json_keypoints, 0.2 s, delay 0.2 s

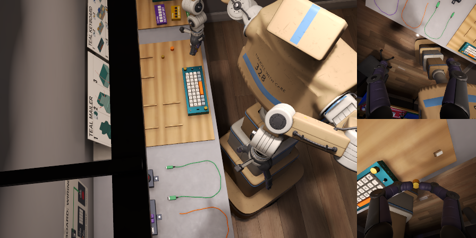R 78 -493 81, 0 -1 -100, -87 -50 1, 10, tips 0 -14 129, 0 12 130. L 352 207 472, 0 0 -100, 0 -100 0, 126, tips 0 75 146, 0 -74 147. Base. Camera 721 395 1633, -21 -37 -91, -83 56 -3
{"right": {"points": [79.1, -492.3, 200.9, 91.5, -485.4, 80.8, 65.4, -500.5, 81.0], "thumb": [0.0, -14.4, 129.3], "index": [0.0, 12.3, 130.4]}, "left": {"points": [352.7, 207.4, 592.3, 352.4, 134.4, 472.3, 352.4, 280.5, 472.3], "thumb": [0.0, 74.6, 146.0], "index": [0.0, -74.0, 146.6]}, "base": [0.0, 0.0, 0.000]}

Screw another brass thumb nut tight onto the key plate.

{"right": {"points": [95.4, -449.6, 199.7, 97.2, -440.4, 79.7, 90.6, -459.3, 79.8], "thumb": [0.0, -6.4, 125.0], "index": [0.0, -1.2, 122.8]}, "left": {"points": [353.1, 207.0, 592.2, 352.9, 133.8, 472.3, 352.9, 279.9, 472.2]}, "base": [0.2, 0.1, 0.000]}
